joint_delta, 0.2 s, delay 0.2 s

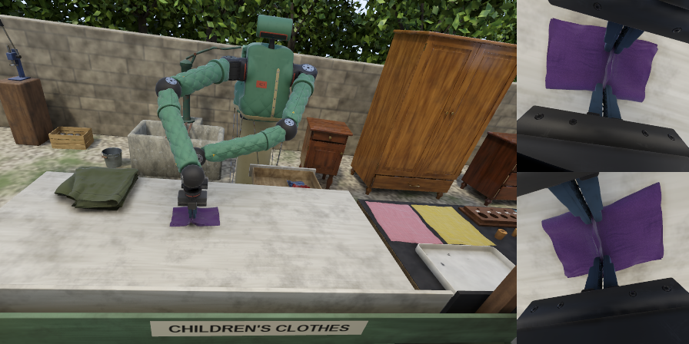R joints 85 35 -113 61 101 -72 -159, 946 -367 836, -13 -2 -99, -6 100 -1, 5. L joints 67 -15 -85 49 48 -76 71, 867 -370 838, 32 1 -95, 6 -100 1, 4. Torso joints 763. Base. Camera 1838 -256 1565, -86 14 -48, 9 99 12

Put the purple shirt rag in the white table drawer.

R519506497512510482502502 L512503514513509477496502 T501 B500500500
